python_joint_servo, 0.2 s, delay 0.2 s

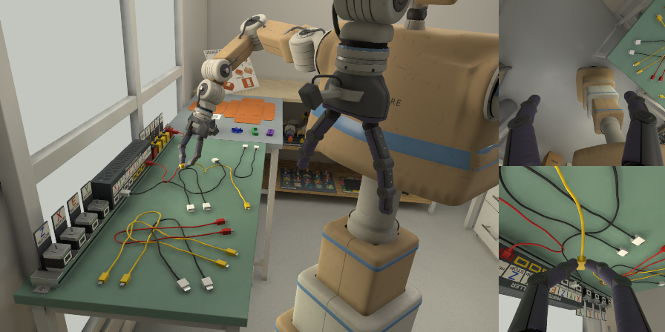R joints 65 104 -97 118 -32 -9 -1, 279 -520 99, 43 6 -90, -14 99 0, 8, tips 0 -13 146, 0 11 146. L joints 140 13 -120 97 -68 46 -100, 376 161 363, 0 0 -100, 0 -100 0, 126, tips 0 75 146, 0 -74 147. Torso joints 554. Base. Camera 749 447 583, -54 -73 -42, -81 58 5
right.servo_j([1.126, 1.819, -1.699, 2.063, -0.554, -0.166, -0.025])
right.gripper.move(0.008)
right.move_thumb(0.000, -0.013, 0.146)
right.move_index(0.000, 0.011, 0.146)
left.servo_j([2.448, 0.228, -2.088, 1.689, -1.193, 0.800, -1.751])
left.gripper.move(0.126)
left.move_thumb(0.000, 0.075, 0.146)
left.move_index(0.000, -0.074, 0.147)
torso.move(0.554)
base.move(0.000, 0.000, 0.000)

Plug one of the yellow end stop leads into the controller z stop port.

right.servo_j([1.122, 1.646, -1.678, 1.850, -0.630, -0.370, 0.534])
right.gripper.move(0.000)
right.move_thumb(0.000, 0.021, 0.124)
right.move_index(0.000, -0.035, 0.109)
left.servo_j([2.448, 0.229, -2.088, 1.689, -1.193, 0.799, -1.750])
